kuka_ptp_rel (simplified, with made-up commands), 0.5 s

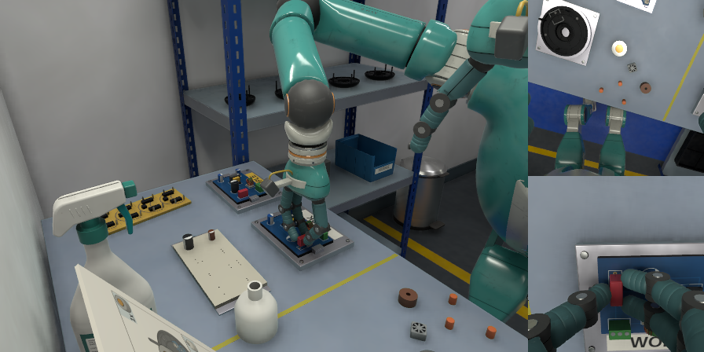R joints -37 116 55 124 -84 69 -29, 380 -351 43, 0 -2 -100, -22 -97 2, 6, tips 0 -12 146, 12 12 147, -12 11 147. L joints 145 32 -75 82 -64 98 -5, 431 -85 282, 0 0 -100, 0 -100 0, 126, tips 0 75 145, 12 -74 147, -12 -74 147. Torso joints 355. Camera 828 -15 435, -65 -62 -44, -68 73 -3

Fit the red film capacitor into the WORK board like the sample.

R: PTP_REL {A1 -0.42, A2 0.39, A3 -0.47, A4 -0.14, A5 -0.40, A6 -0.83, A7 0.14}
R: GRIP(0.0)
